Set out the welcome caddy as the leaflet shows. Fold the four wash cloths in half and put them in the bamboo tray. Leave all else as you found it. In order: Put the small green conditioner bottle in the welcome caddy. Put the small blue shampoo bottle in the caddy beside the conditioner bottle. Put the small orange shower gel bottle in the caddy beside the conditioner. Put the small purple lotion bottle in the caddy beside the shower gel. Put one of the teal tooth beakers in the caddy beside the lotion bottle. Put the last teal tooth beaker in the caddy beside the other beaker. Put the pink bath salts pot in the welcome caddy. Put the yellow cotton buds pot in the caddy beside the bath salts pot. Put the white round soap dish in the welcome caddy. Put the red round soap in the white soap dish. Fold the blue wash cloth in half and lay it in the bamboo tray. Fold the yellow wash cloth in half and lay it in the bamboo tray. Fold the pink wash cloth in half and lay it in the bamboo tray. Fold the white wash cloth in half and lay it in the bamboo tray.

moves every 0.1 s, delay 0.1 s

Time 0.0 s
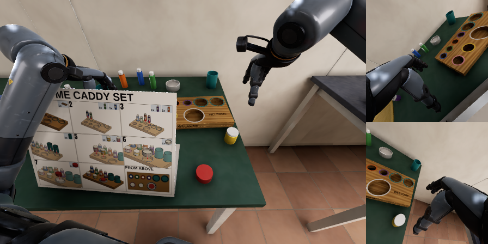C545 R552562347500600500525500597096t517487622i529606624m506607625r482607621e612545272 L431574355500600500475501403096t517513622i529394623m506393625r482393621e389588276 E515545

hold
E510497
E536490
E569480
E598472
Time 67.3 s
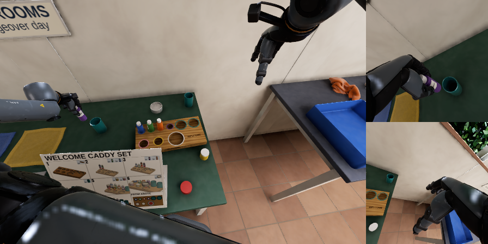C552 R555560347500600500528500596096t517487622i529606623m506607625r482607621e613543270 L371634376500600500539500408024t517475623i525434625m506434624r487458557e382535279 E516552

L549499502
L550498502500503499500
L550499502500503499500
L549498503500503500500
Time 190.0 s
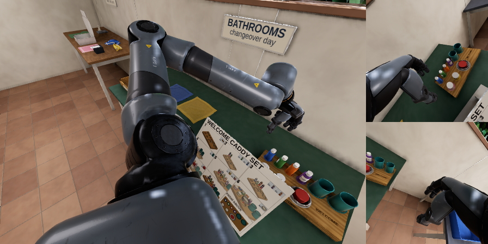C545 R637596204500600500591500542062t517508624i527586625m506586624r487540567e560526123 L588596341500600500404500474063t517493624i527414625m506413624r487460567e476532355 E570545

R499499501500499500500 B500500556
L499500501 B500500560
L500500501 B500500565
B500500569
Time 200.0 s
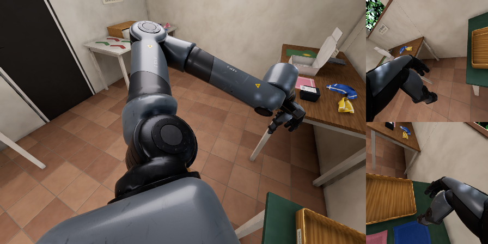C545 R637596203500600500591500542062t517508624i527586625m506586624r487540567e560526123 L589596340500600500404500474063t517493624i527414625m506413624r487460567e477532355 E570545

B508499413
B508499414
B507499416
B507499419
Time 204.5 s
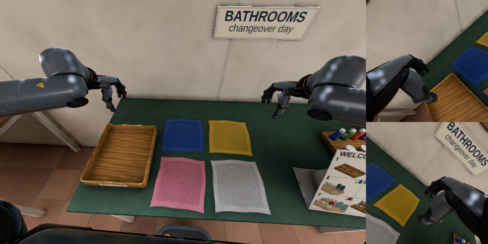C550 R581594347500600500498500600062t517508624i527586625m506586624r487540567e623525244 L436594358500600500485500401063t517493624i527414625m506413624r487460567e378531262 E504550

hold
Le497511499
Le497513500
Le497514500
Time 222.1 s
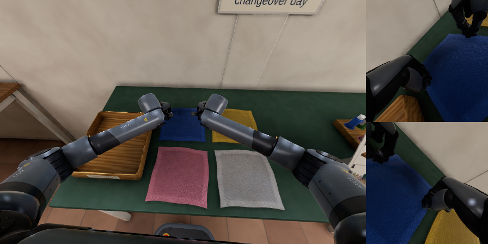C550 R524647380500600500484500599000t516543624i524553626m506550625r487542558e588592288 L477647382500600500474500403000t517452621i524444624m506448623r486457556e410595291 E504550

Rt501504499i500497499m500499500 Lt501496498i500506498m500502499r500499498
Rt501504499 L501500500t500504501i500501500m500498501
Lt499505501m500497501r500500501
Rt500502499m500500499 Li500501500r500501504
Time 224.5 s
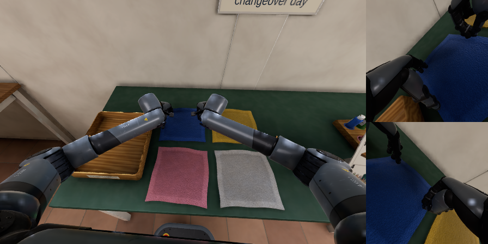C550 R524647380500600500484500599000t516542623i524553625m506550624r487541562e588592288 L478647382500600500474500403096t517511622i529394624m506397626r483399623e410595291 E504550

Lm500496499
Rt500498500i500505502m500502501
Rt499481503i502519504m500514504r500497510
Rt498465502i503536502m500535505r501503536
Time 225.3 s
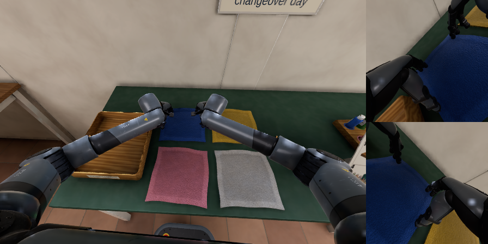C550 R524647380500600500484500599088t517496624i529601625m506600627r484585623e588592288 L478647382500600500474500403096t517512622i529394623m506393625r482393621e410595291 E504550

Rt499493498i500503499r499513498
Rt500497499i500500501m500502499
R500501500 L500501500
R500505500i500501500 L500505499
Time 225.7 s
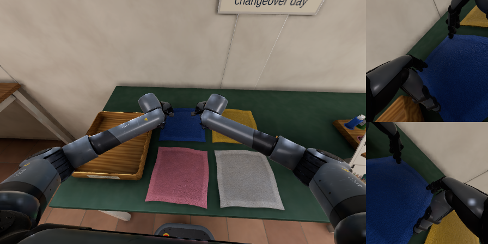C550 R524647380500600500484500599096t517487622i529605624m506607624r482606622e588592288 L478647382500600500474500403096t517512622i529394623m506393625r482393621e410595291 E504550

R499510500 L501509499501500500500
R498512500501500500500 L501511499
R498511499 L501511499
R499509500 L500509499
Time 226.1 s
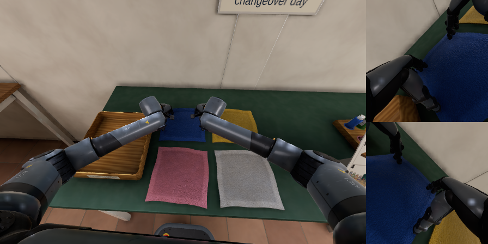C550 R523651380500600501484500599096t517487622i529606623m506607624r482606622e587593287 L478651381500600501474501403096t517512622i529394623m506393625r482393621e411596290 E504550

R499507500 L501506499
R499504500 L501504500
R500502500 L500503500
L500503500
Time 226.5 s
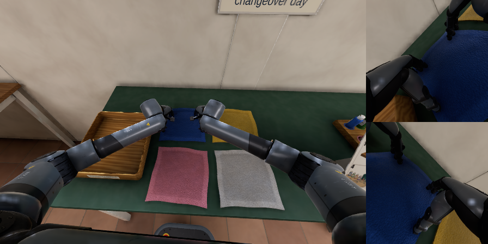C550 R523654380500600501484499599096t517487622i529606623m506607624r482606622e586595287 L478653382500600501474501403096t516513622i529394623m506393625r482393621e412598290 E504550

hold
R500501500 Lt501500500
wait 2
R501501501
Rt499503501i500496501m500495500r500497499 Lt501496501i500504501m500504500r500504500
R500500500t499504501m500494500 Lt501495502
R500500500t499507502i500496501m500497501r500500499 Lt500493502i500505501m500502500r500501500
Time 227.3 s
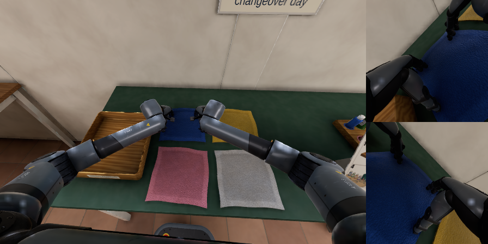C550 R523654380500600501484499599096t517488622i529604624m506606624r482604621e586595287 L478653382500600502474502403096t517512622i529396624m506394624r482396621e412598290 E504550

Rt500504501i499495500m500494500r500496500 Lt500492502i499506501m500506500r500504500
Rt500505502i500497501m500498501r501492500 Lt500493501r500505500
Rt500518503i499492502m500495500 Lm500506501
Rt501530502i499485502m500492500r500495500 Lt500495501m500502500r500505500
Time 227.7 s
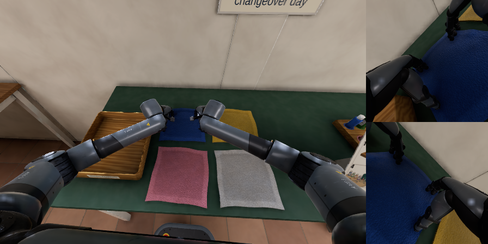C550 R523654380500600501484499599088t516495624i528598625m506601625r483597621e586595287 L478653382500600501474501403092t517507623i528400625m506397624r483401621e412598290 E504550

Rt501534501i499483502m500490501 Lt500483503i499509502m500506501r500504500
Rt502525499m500493501 Lt501473502i499515502m500509501
Rt501511498i500496499m500497500r500497500 Lt501478502i499512502m500507501
Rt501506497i499489497m500487499r500495500 Lt501487500i500506500r500501500
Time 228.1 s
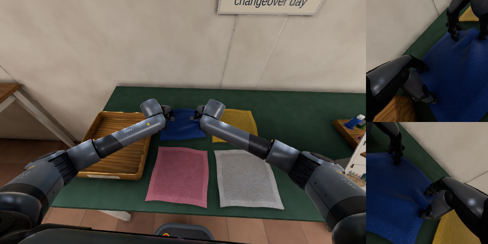C550 R523653380500600501484499599050t517522625i527584627m506593625r483595621e586595288 L479652382500600501474501403072t516494625i528409626m506402625r483405621e412598290 E504550

Rt500505497m500485499r501490500 Lt501496500r500503500
Rt500503498i500493498m500489499r501491500 Lt501492500i500504500m500503500
Rt500494500i500504500m500501500r500497500 Lt501479498i499512500m500508500r500503500
Rt499482501i501514501m500509500r500505500 Li499511500
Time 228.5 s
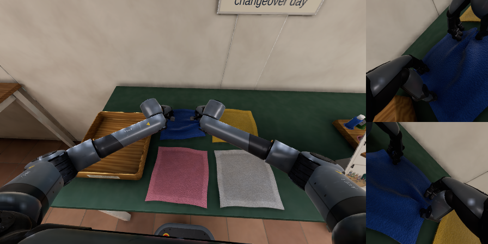C550 R523654380500600501484499599036t517525623i526574624m506580624r484585621e586595287 L479652382500600501474501403068t517491625i527411626m506403625r483408621e412597290 E504550

Rt499477501i502518500m500513500r499508500 Lt501483498r500502500
Rt499479500i501515500m500511500 Lt501488497i499511498m500511499r501507500
Rt500483499i501511499m500508500 Lt501495498i499509498m500511499r501512500
Rt500488498i501506499m500505500 Lt500498499i499508498m500511499r501514500
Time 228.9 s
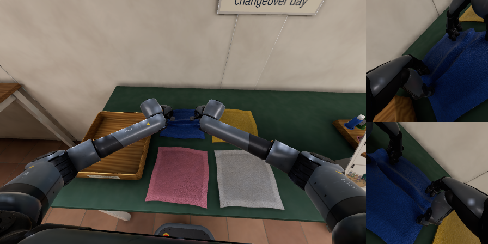C550 R523654380500600501484499599076t517502624i528594625m506593625r483592621e586595287 L479652382500600501474501403038t517473623i526423625m506414624r484415621e412598290 E504550

Rt500491499r500501500 Lt500502500m500508500r501512500
Rt500503500i500496500m500497500r500496500 Lt500502500i500503500
Rt500507501i499492501m500495500 Lt500508501i500497501m500501500r500498500
Lt500516501i501490501m500496500r499489500
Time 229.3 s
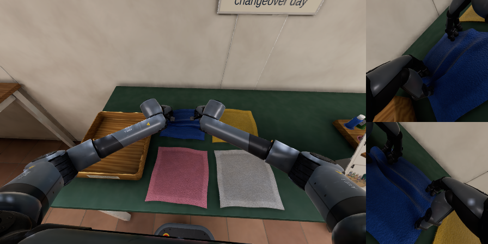C550 R523654380500600501484499599078t517498623i528593624m506594624r484590621e586595287 L479653382500600502474502403036t517475622i526426624m506419625r485426621e412598290 E504550

Rt500507500m500495500 Lt500520501i501486500m500493500r499487500
Rt501510501i500495500m500498500r500497500 Lt499519500i501486499m500493500r499490500
Rt501523500i499488500m500494500r500496500 Lt499516500i501489500m500494501
Rt502532497i499482499m500490499r500495500 Lt499513500i501493500m500495501
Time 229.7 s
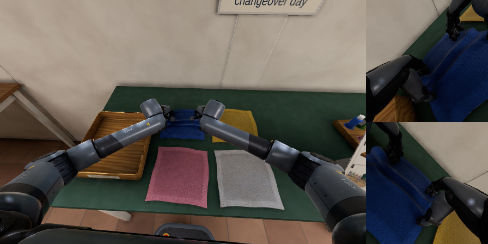C550 R523654380500600501484499599067t517505624i527587625m506590624r484587621e586595287 L479653382500600501474501403061t517490623i527413624m506414624r484413621e412598290 E504550

Rt501524497i499487499r500495500 Li500495500
Rt501512497i499491498m500491499r501492500 Lt500504499m500499500r500501500
Rt500499500i500498500m500496500r500495500 Lt500497500i500504500m500503500r500504500
Rt499489502i500505501m500500501r500500501 Lt500496500m500503500
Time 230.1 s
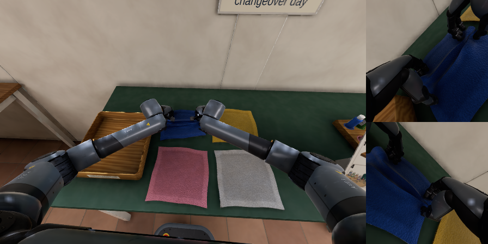C550 R523654380500600501484499599029t518530621i526572624m506579624r485579621e586595287 L479653382500600501474501403071t516499623i528410625m506413624r484413621e412598290 E504550

Rt499482502i501510501m500504501r500504500 Lt500494500i500505500m500503500
Rt499482502i501511501m500505501r500505500 Lt500494500i499505500
Rt499485500i501510500r500503500 Lt500494500i500505500
Rt500489500m500503500 Lt501496500i500502500m500501500r500502500
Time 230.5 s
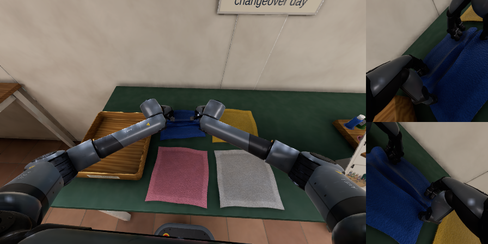C550 R523654380500600501484499599053t517513624i527583625m506583625r484584621e586595287 L479653382500600501474501403066t516496623i527413625m506414624r484416621e412598290 E504550

Rt500491499i500504499m500503500 Lt501483500i499509500m500505500r500504500
Rt500494500i500502500 Lt502471497i499516499m500509499
Lt502468495i499518498m500511498r500504500
Rt500501500i500499500m500501500r500497500 Lt502478496m500512498r501507500
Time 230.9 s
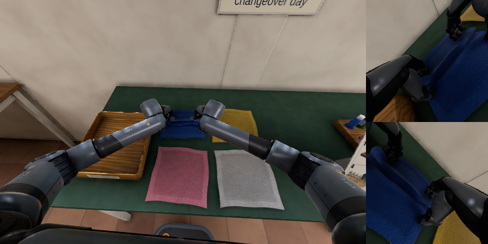C550 R523654380500600501484499599063t517506623i527586624m506584624r484584621e586595287 L479653382500600501474501403041t517479623i526424624m506418624r484419621e412598290 E504550

Rt500510500i500494500m500498500r500495500 Lt500494499i499507499m500510499r501510500
Rt501519499i499490500m500495500 Lt499504502m500508501r501510500
Rt501522498i499489499m500494499 Lt499507502i500502501r501508500
Rt501517498i499491499m500493499r500496500 Li500502501r501506500
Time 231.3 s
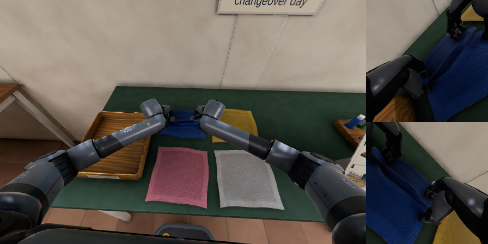C550 R523654380500600501484499599048t517516623i526579625m506582624r485579621e586595287 L479653382500600501474502403021t518467621i526431623m506428624r485430621e412598290 E504550

Rt501508499i500494499m500493499r501493500 Lt500505502m500504500
Rt500501500i500496500m500494500r501492500 Lt500504501i500501500r500503500
Rr501493500
Rt500498501m500497501 Lr500502500
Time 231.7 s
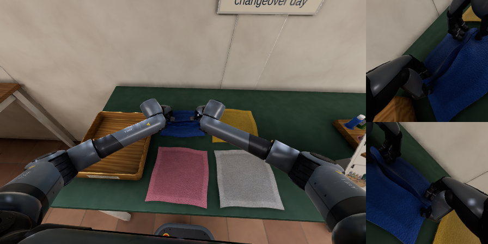C550 R523654380500600501484499599030t518527622i526572624m506575624r485572621e586595287 L479652382500600502474502403025t517471622i525432624m506429625r486435621e412598290 E504550

Rt500497501i500500501 Lt500504501i500499500r500500499
Rt499493501i500503500m500502500r500504500 Lt499508501i500495500m500498500r499494500
Rt499489501i501507500m500506500r499510500 Lt499513501i501490501m500492500r499486500
Rt499488501i501509500m500507500r499511500 Lt499514501i501488501m500490500r499486500
Rt500489501i501508501m500507501 Lt500513501i501489501m500490501r499489500
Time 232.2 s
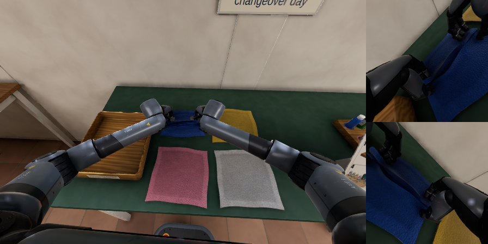C550 R523654380500600501484499599039t517520623i526576624m506577624r485576621e586595287 L479653382500600501474501403035t517478623i526427624m506426624r485426621e412598290 E504550

Rt500491500i501506500m500505500 Lt500512500i501491500m500492500
Rt500492500i500504500m500504500 Lt500510500i501492500m500493500
L500504500t500509500
R501501501 Lt500507500m500496501
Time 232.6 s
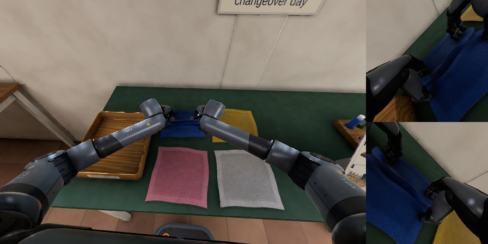C550 R523654380500600501484499599054t517512624i527583624m506582624r484581621e586595287 L479653382500600501474501403052t517487623i527419625m506418624r484419621e412598290 E504550

Ri500500501
Rt500503500i500499500r500497500 Lm500498501
Rt500511499i500495500m500498500r500496500 Lt500500501i500499500m500500501r500502500
Rt501522498i499489499m500494500 Lt500495500i500502500r500504500
Rt502532493i499483498m500490499 Lt501481498i499510499m500504499
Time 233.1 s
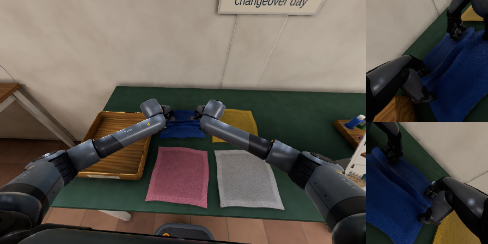C550 R523654380500600501484499599053t517512624i527582625m506583624r485579621e586595287 L479653382500600501474501403055t517490623i527418625m506417624r484419621e412598290 E504550

Rt502527493i499484497m500489498r500496500 Lt502469494i499516498m500508499
Rt501514496m500491499r501494500 Lt503466491i498520497m500511498r500503500
R499500500t500499501i500498500m500496500r500496500 L498503499t502476493i499516497m500512498r501506500
Rt499487504i500504501m500501501r500500499 Lt500493499i499509499m500511499r501509500
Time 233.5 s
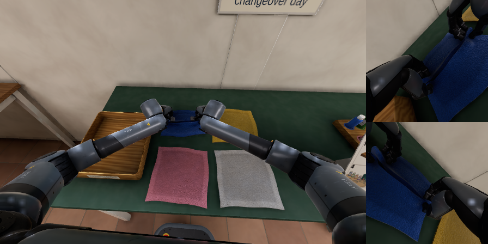C550 R523654380500600501484499599012t518541618i525566623m506572623r485574621e586595287 L479653382500600501474501403020t518463619i526431623m506423624r485423621e412598290 E504550

Rt499479505i501509502m500504501r500503500 Lt499504503i500505500r501509500
Rt499480504m500504501r500504500 Lt499507503i500504500m500503501r501508500
Rm500504501 Lt499507503i500503500m500502501r501506500
Rt499491500i500504500r500501500 Lt499506502i500502500
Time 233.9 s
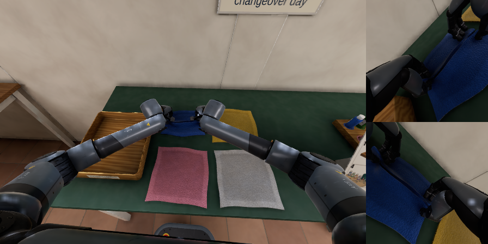C550 R523654380500600501484499599036t517522624i526574625m506575624r485576621e586595287 L479653382500600501474502403013t518462620i525434624m506432623r486434621e412598290 E504550

Rt499493500m500503500 Lt500505502i500501500r500503499
Rt499494500 Lt500504501r500503499
Lt500504501
Rt500501500i500499500m500499500r500498500 Lr500501500
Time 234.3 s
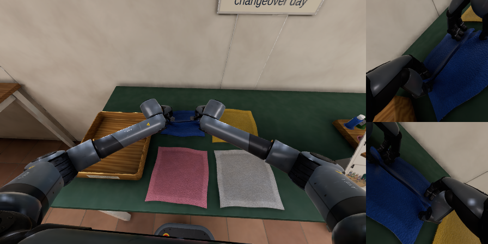C550 R523654380500600501484499599044t517516624i526576625m506577624r485576621e586595287 L479653382500600502474502403017t517467622i525434624m506432624r486438621e412598290 E504550

Rt500505500i500498500m500499500r500495500 Lt500505501i500499500m500500501r500498500
Rt501517497i499492499m500496499 Lt499509501i500495500m500497500r499492501
Rt503529493i499485497m500492498 Lt499511501i501493500m500495500r499490500
Rt503528492i499485497m500491498r500497500 Lt500511501i501493501m500495500r499491500
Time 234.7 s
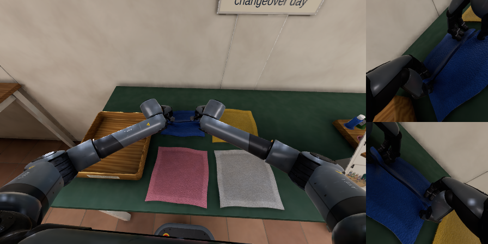C550 R523654380500600501484499599031t517526622i526572624m506575624r485572621e586595287 L479653382500600501474501403023t517471623i525432624m506431624r486434621e412598290 E504550

Rt501514496i499491498m500493499r500496500 Lt500510501i501494501m500495501
Rt499500501i500496500m500496500r501494500 Lt500510501i500495501
Rt499495502i500498500 Lt499509501i500495501m500496501
Rt499495502m500498500r500496500 L499504500t499503501i500499501m500500501r500502500
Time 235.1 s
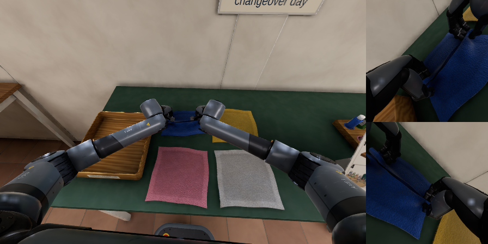C550 R523654380500600501484499599012t518538620i525565623m506568623r486566621e586595287 L479653382500600501474501403034t517479623i526428625m506428624r485427621e412598290 E504550

Rt499495502i500500501m500499501r500499500 Lt500496500i500502500r501506500
Rt499492502i500504501m500501501r500503500 Lt501488498i500505499m500502500
Rt499489502i501506501m500503501r499506500 L499504500t501482496i499509498m500504499r500504500
Rt499490502 Lt501485497i499507498r500502500
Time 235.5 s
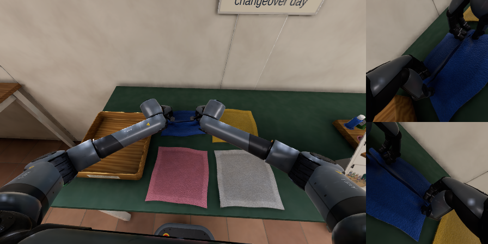C550 R523654380500600501484499599020t517531622i525566624m506568624r486566621e586595287 L479652382500600501474501403029t517474623i526430624m506428625r486432621e412598290 E504550

Rt500492501 Lt500494499i500504499r500502500
Rt500494501m500503501 Lt500502501i500501500r500503500
R500501500t500494500r500501500 Lt500504501m500502500
Rt500499500i500499500m500499500r500498500
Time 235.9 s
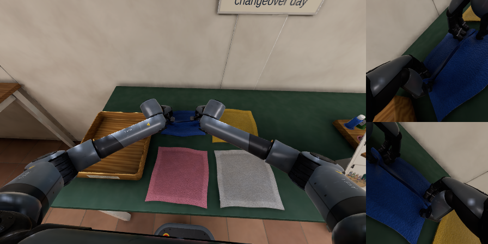C550 R523654380500600501484499599030t517523623i526570625m506570625r485570621e586595287 L479653382500600502474502403018t518466622i525434624m506430624r486435621e412598290 E504550

Rt500505500i500498500r501494500 Lm500502500r500501500
Rt501513498i500494499m500497499
Rt502521495i499490498m500495499
Rt502523493i499488497m500493498r500498500 Lt500500501m500503500
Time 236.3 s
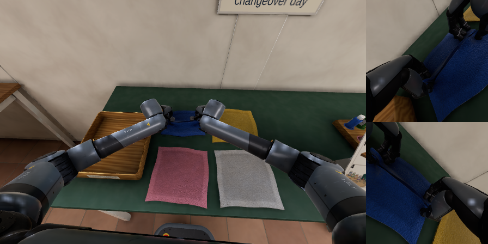C550 R523654380500600501484499599016t518534622i525564624m506568624r486565621e586595287 L479653382500600502474502403019t518467622i525434624m506430624r486436621e412598290 E504550

R500501500t502519493i499489497m500492498r500498500 Lt500493498i500505499m500505499
Rt501512496i499492498r500497500 Lt501484494i499510497m500507498
Rt500507498i500494498m500495499 Lt502482494i499511497m500508498r500501500
Rt500508498i499493498m500495499r500497500 Lt502485494i499511497m500507498r500502500
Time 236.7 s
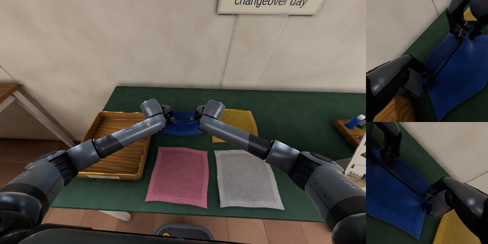C550 R523654380500600501484499599008t518540621i525563624m506565624r486562621e586595287 L479653382500600501474501403009t518461620i525437623m506434623r486436621e412598290 E504550

Rt500509497i499492498m500494499 Lt502482492i499514496m500508498
Rt501512495i499490497m500493498r500498500 Lt502481491i499515495m500508498r500502500
Rt502521490i499484494m500490496r500498500 Lt503480491i499516495m500508498r500502500
Rt502522489i499484494 Lr500502500
Rt502522489i499484494m500490496 Lt503480490i499517494m500509497r500502500
Lt503479490i499518494r500502500
Rt502522490i499483494r500499500 Lm500509497r500502500
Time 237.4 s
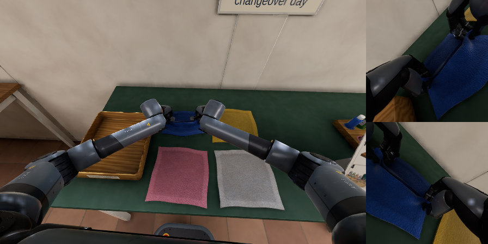C550 R523654380500600501484499599006t518541621i525562624m506564624r486559622e586595287 L479653382500600502474502403005t518459620i525437624m506437624r486441621e412598290 E504550

hold
Rm500490497 Lt503478490m500510497r500502500
Rt502523489i499482494m500489497r500498499
Rm500489496 Li498519493
Rm500489496 Lt503477489m500510496r500501500
Rt502524488i498481493m500488496r500498500 Lm500511496r500501500
hold
Rt503525488 Li498520493
R500499499r500498500 L498501499r500501500
R500495499m500488495 L498497499
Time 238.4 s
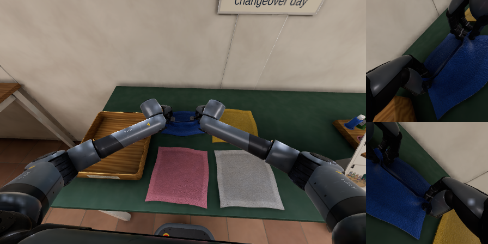C550 R523654380500600501484499599005t518540621i525561625m506563625r487557621e586595287 L479652382500600502474502403005t518458621i525438625m506437625r487443621e412598290 E504550

R500491500 L498493499t503476488m500511496r500501500
R500486500t503526487i498481492 L498488499i498520492r500501500e494493503
R500482500 L499483500
R500480500 L500481500
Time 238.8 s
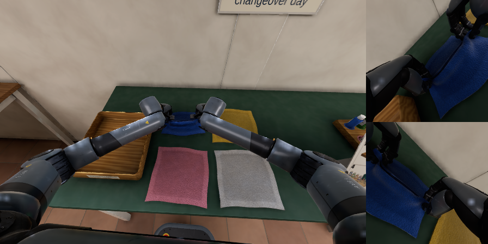C550 R523648380500600501484499599005t519540621i525562625m506562625r487556621e587593287 L478648381500600501474501403004t518459621i525438625m506438625r487444621e410595291 E504550

R501479501 L500478501t503475488r500501500
R501478500 L500478500
R500478500e506490504 L499478500m500511495
R499477499e505489504 L498478499
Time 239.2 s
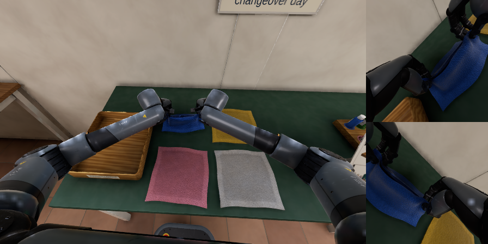C550 R523640380500600501484499599005t519540621i525562625m506562625r487556621e588591288 L478640381500600501474501403004t518459621i525438625m506438625r487445622e409593292 E504550

R499477499e504491504 L498479499
R498479498e503493503 L498479499
R497479498 L497479498
R497478498 L497478498
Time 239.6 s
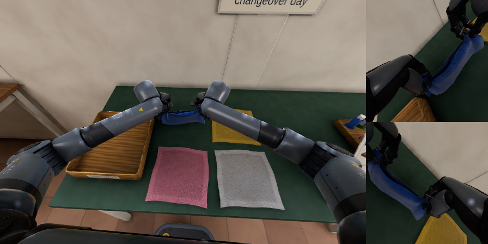C550 R522629379500600501484499599005t519540621i525562625m506562625r487556621e590587290 L477629381500600501475501403004t518459621i525438625m506438625r487445621e406589293 E504550

R496479497 L496479497
R496478496 L495478497
R495479496 L495479497
R496480497 L495481497
